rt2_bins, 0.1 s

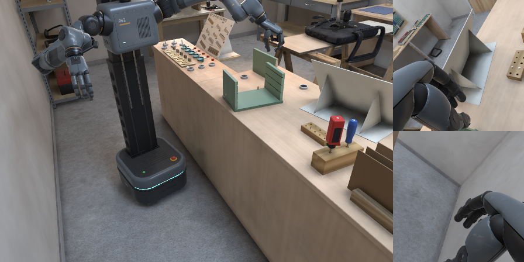R 560 -422 337, 12 -3 -99, 96 -26 12, 67, tips 17 5 124, 27 88 125, 6 88 124, -16 89 121. L 720 418 346, 1 0 -100, -70 -71 0, 18, tips 16 -30 124, 25 -64 125, 6 -64 124, -13 -40 67. Base. Camera 1695 -669 814, -71 46 -54, 57 82 -6

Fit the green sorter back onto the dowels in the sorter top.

0 128 128 128 128 128 128 78 128 128 128 128 128 128 128 128 128 128 128 128 128 128 128 128 128 128 206 128 128 128 128 128 128 128 128 128 128 128 128 128 128 140
